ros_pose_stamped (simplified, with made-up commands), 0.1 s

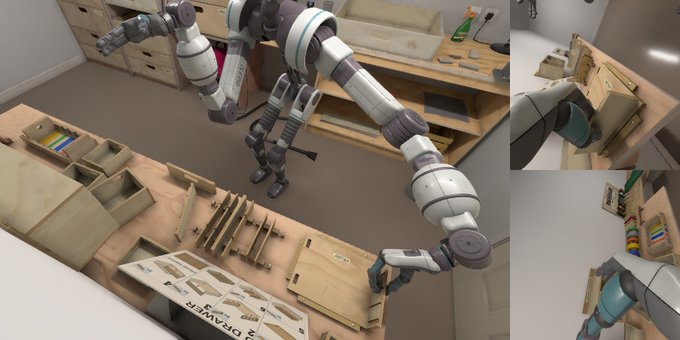R 731 -37 538, 72 69 8, 67 -67 -32, 119, tips 21 -14 152, 30 130 154, 6 130 155. L 559 905 73, 55 16 -82, -32 95 -3, 7, tips 21 -43 153, 29 -71 155, 5 -72 155. Base. Camera 982 757 849, -46 -44 -77, -71 70 3
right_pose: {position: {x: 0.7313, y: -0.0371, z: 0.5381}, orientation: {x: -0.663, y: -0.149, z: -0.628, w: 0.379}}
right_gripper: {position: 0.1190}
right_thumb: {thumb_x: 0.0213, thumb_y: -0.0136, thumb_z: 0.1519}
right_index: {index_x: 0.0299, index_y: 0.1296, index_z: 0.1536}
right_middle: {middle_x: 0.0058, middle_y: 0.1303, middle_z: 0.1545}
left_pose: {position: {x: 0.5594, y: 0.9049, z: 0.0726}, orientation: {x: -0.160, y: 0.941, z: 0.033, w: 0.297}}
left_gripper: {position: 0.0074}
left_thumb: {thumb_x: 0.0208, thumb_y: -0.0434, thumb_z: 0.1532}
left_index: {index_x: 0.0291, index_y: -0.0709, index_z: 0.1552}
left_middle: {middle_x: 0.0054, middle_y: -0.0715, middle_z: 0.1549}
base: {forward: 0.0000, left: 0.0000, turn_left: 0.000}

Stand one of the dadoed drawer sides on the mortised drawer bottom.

right_pose: {position: {x: 0.7314, y: -0.0370, z: 0.5381}, orientation: {x: -0.663, y: -0.149, z: -0.628, w: 0.379}}
right_thumb: {thumb_x: 0.0213, thumb_y: -0.0135, thumb_z: 0.1519}
left_pose: {position: {x: 0.5591, y: 0.9052, z: 0.0703}, orientation: {x: -0.160, y: 0.941, z: 0.034, w: 0.297}}
left_gripper: {position: 0.0085}
left_thumb: {thumb_x: 0.0207, thumb_y: -0.0433, thumb_z: 0.1529}
left_index: {index_x: 0.0291, index_y: -0.0714, index_z: 0.1550}
left_middle: {middle_x: 0.0054, middle_y: -0.0717, middle_z: 0.1540}
